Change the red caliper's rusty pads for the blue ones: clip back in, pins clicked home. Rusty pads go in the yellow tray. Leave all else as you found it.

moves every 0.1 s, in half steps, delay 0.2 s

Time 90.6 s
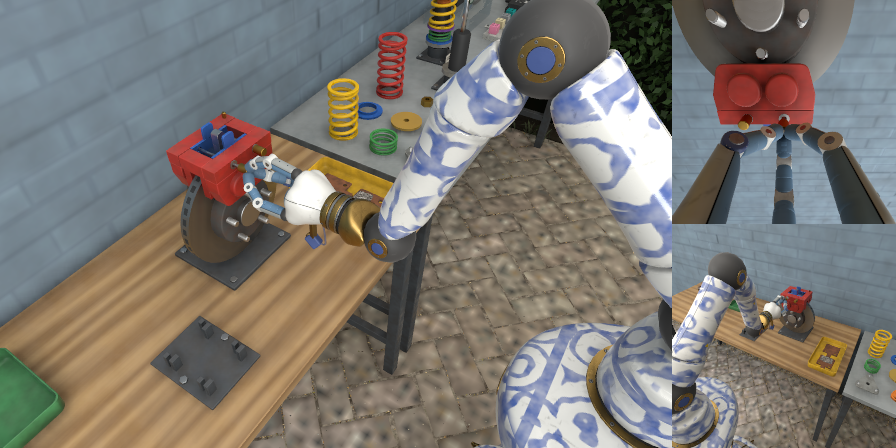C544 R464628409417499555453449428003t500490646i508505646m492505647e551555366

R481498515i503499502
Rt500500501
Rt500501500i499499500m504498498
Rt500504498i495497497m508496496
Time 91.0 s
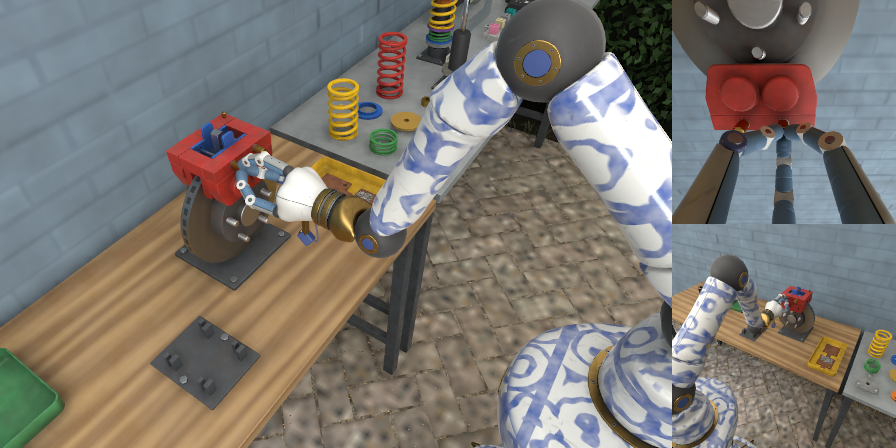C544 R463628410417500555452449428002t500491645i508505645m492505646e550556366

hold
R490498508
R502498499t500503499m506496496
R522500486t500493502i504502501m497501500
R545500470t500474503i521512503m478512502
R571494454t500464502i532519502m466519502
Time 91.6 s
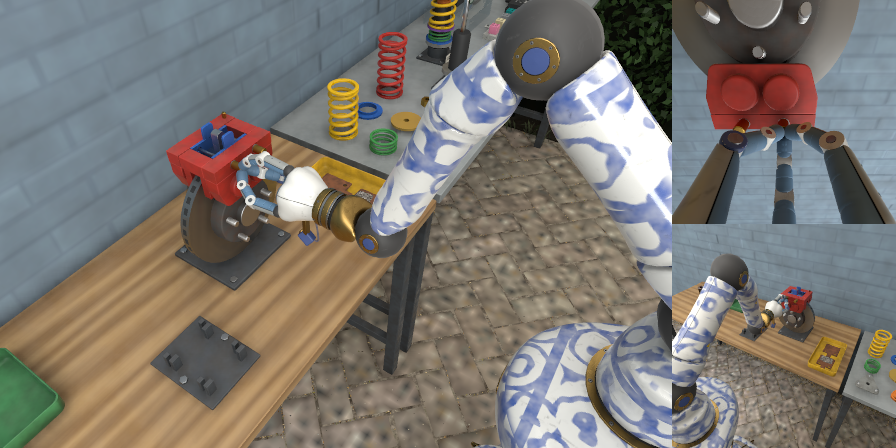C544 R464628409417499555453449428001t500491645i508504645m494504645e551555366

R584490445t500469499i529517500m469518500
R582490446m481511499
R571492454t500493499
R549494468t500498500i503502500
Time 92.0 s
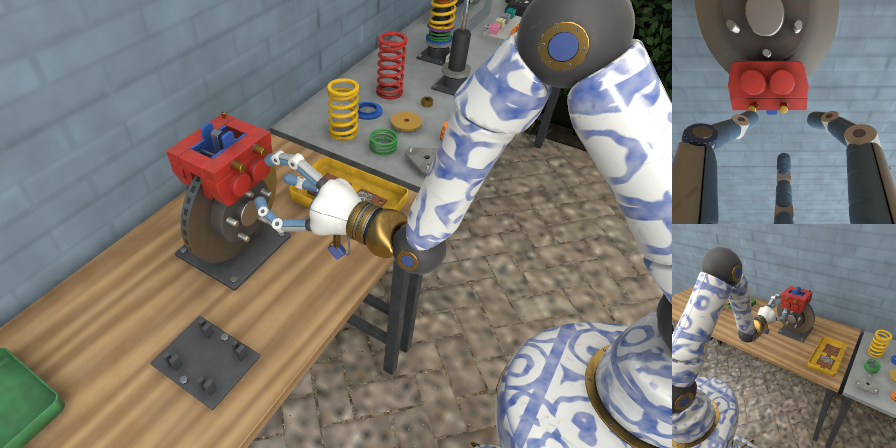C544 R480626398417499555452449428074t500454647i538522647m461522647e555549362

R532498480
R515498490
hold
hold
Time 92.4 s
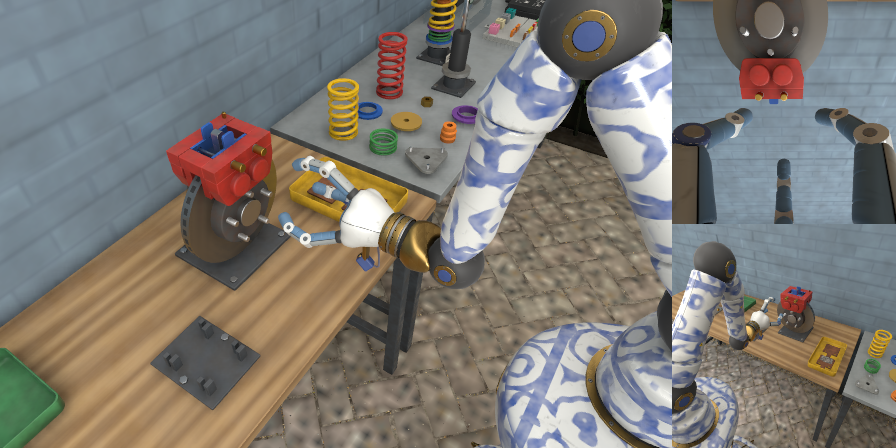C544 R487625394417499555453449428080t500452647i541524647m459524647e557547360

hold
hold
hold
hold
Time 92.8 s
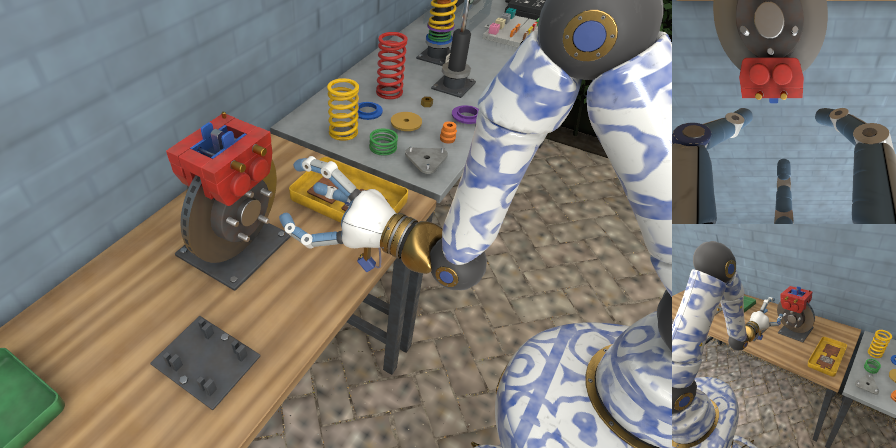C544 R487625394417499555453449428080t500452647i541524647m459524647e557547360

hold
hold
hold
hold
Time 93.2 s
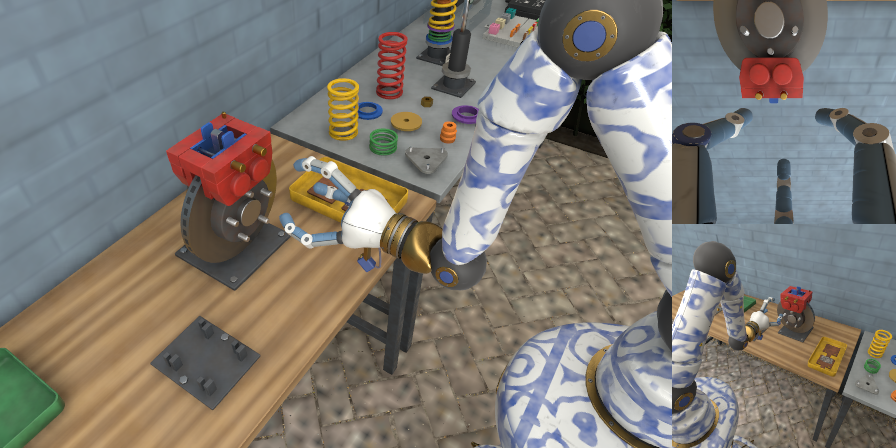C544 R487625394417499555453449428080t500452647i541524647m459524647e557547360

done
